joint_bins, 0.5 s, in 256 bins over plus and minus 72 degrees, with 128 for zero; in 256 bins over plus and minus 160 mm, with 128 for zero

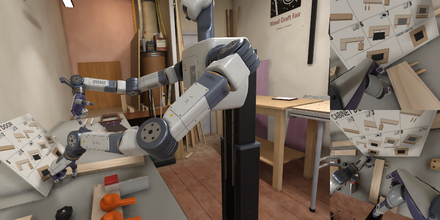R joints 73 35 -51 49 96 -103 42, 615 -244 246, -61 67 -42, 61 6 -79, 68, tips 15 -10 124, 15 103 125, 6 43 74, -10 40 66, -21 39 59. L joints 51 5 -59 57 32 -48 50, 688 -54 15, -2 -34 -94, -100 6 0, 19, tips 15 -23 124, 15 -71 125, 7 -43 74, -10 -40 66, -22 -39 60. Torso joints 785. Base. Camera 428 682 386, -24 -95 -18, -96 26 -8

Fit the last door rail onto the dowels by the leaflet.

131 141 118 147 119 120 155 181 128 128 128 128 128 128 128 128 128 128 128 128 128 128 128 128 128 128 128 128 128 128 49 128 128 128 128 128 128 128 128 128 128 128 128 128 128 128 128 128 128 128
